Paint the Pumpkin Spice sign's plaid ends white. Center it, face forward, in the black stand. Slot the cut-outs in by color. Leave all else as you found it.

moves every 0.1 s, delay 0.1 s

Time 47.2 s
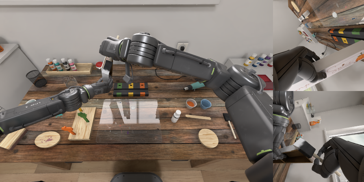C552 R473570349489573567407468520000t515529591i516546591m505538552r492536547l482535543e571566308 L461610354506511599405471509016t513480605i518443605m504458603r490455602l477452592e382578266 E500552

R510487534
R510487534e501486502
R510487534e500486502
R511486531e500485502
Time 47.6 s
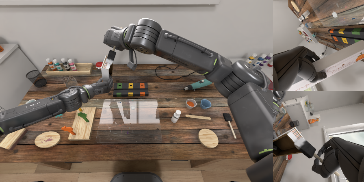C552 R476566360489574567407468520000t515529591i516546591m505538552r492536547l482535543e572562308 L461610354506511599405471509016t513480605i518443605m504458603r490455602l477452592e382578266 E500552

R509484515
R505484495
R494492471500502499500 Lt502486496l500501500
R484504453499504496500
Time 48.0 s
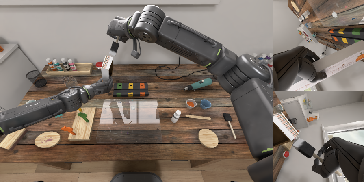C552 R478562366489574567407468520000t515529591i516546591m505538552r492536547l482535543e572558308 L461610354506511599405471509016t513480605i518443605m504458603r490455602l477452592e382578266 E500552

R475515444498505494500
R473521445498506494500
R479520461498504496500 Lt500487497
R488517481
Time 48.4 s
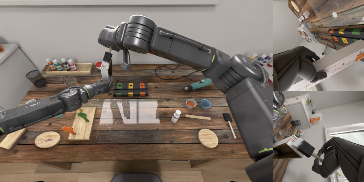C552 R472565351496575566407473524000t515529591i516546591m505538552r492536547l482535543e567559310 L461610354506511599405471509016t514479604i518442606m504458603r490455602l476453592e382578266 E500552

R498507504
R505498520
R509491530
R510488533
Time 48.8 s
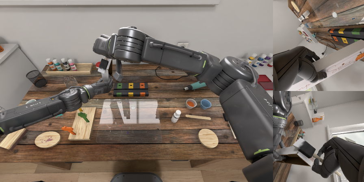C552 R470569349499576565407475527000t515529591i516546591m505538552r492536547l482535543e564561310 L461610354506511599405471509016t514479605i518443606m504458603r490455602l477453592e382578266 E500552

R510487534
R510487534
R511487534e501487501
R511487531e500488501 Lt499487497l501501499
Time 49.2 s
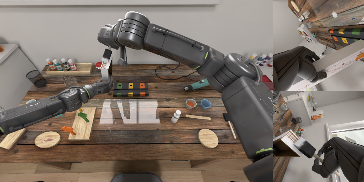C552 R472565360499576565407476527000t515529591i516546591m505538552r492536547l482535543e565558310 L461610354506511599405471509016t514479605i518443606m504458603r490455602l477453592e382578266 E500552

R509485515
R506483498
R503486489
Ll500499500
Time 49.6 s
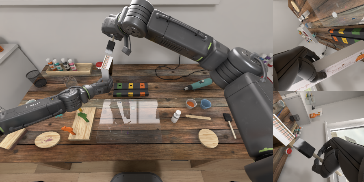C552 R475561367498576565407475527000t515529591i516546591m505538552r492536547l482535543e565554310 L461610354506511599405471509016t513479605i518443605m504458603r490455602l477454591e382578266 E500552

hold
hold
Rt500505497
hold
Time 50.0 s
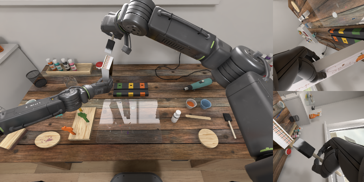C552 R475559365499576565407475527000t515529591i516546591m505538552r492536547l482535543e566553310 L461610354506511599405471509016t513479605i518443605m504458603r490455602l477452591e382578266 E500552

R499502488501498502500
R494509470501494505500
R490517454502491508500
R488524445503489510500
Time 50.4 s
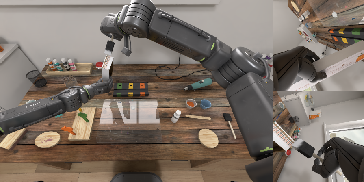C552 R474560362496575566407474524000t515529590i516546591m505538552r492536547l482535543e567555310 L461610354506511599405471509016t513479605i518443605m504458603r490455602l477452591e382578266 E500552

R489525452503491509500 Ll499500500
R491523471
R496515493
R501504512
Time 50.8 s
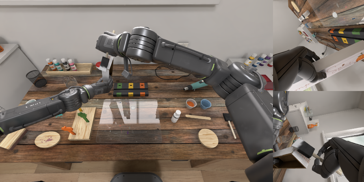C552 R470567348482572567408464514000t515529590i516546591m505538552r492536547l482535543e570565308 L461610354506511599405471509016t513479605i518443605m504458603r490455602l476452591e382578266 E500552

R506496523
R509490529
R510488531
R510487531
